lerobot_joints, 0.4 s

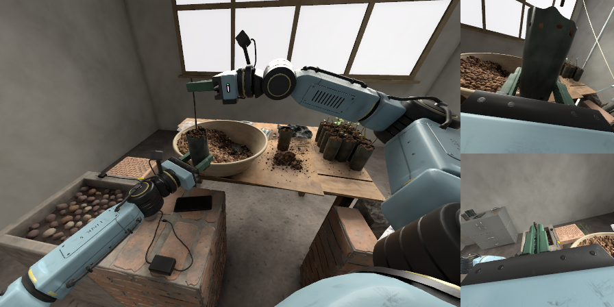R joints 100 76 -81 121 89 -21 12, 495 -217 424, 74 67 -11, 67 -74 0, 2. L joints 57 4 -72 77 -27 5 81, 508 -226 206, 33 -94 10, -94 -33 0, 59. Torso joints 146. Camera 94 -51 498, 69 -48 -54, -57 -82 0
{"right_j1.pos": 99.6, "right_j2.pos": 75.9, "right_j3.pos": -80.7, "right_j4.pos": 120.9, "right_j5.pos": 89.4, "right_j6.pos": -21.5, "right_j7.pos": 11.8, "right_grip.pos": 2, "left_j1.pos": 56.9, "left_j2.pos": 3.7, "left_j3.pos": -72.2, "left_j4.pos": 76.5, "left_j5.pos": -26.7, "left_j6.pos": 5.1, "left_j7.pos": 81.3, "left_grip.pos": 53, "t1.pos": 145.5}

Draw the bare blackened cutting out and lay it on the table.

{"right_j1.pos": 100.0, "right_j2.pos": 80.2, "right_j3.pos": -78.2, "right_j4.pos": 116.4, "right_j5.pos": 107.0, "right_j6.pos": -38.4, "right_j7.pos": -5.6, "right_grip.pos": 3, "left_j1.pos": 56.9, "left_j2.pos": 3.7, "left_j3.pos": -72.1, "left_j4.pos": 76.5, "left_j5.pos": -26.7, "left_j6.pos": 5.1, "left_j7.pos": 81.3, "left_grip.pos": 48, "t1.pos": 145.6}
